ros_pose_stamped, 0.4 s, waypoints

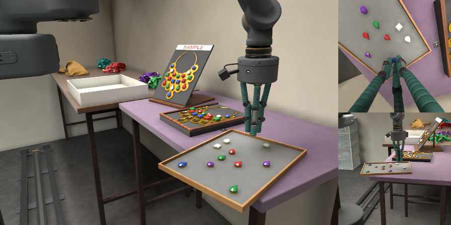R 616 -192 65, 2 1 -100, -29 96 0, 16. Camera 98 -652 325, 46 84 -30, 87 -49 -3
pose: {position: {x: 0.6156, y: -0.1925, z: 0.0655}, orientation: {x: -0.147, y: 0.989, z: 0.003, w: 0.011}}
gripper: {position: 0.0161}

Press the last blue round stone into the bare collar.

pose: {position: {x: 0.6525, y: -0.0448, z: 0.0715}, orientation: {x: -0.143, y: 0.990, z: 0.005, w: 0.007}}
gripper: {position: 0.0096}
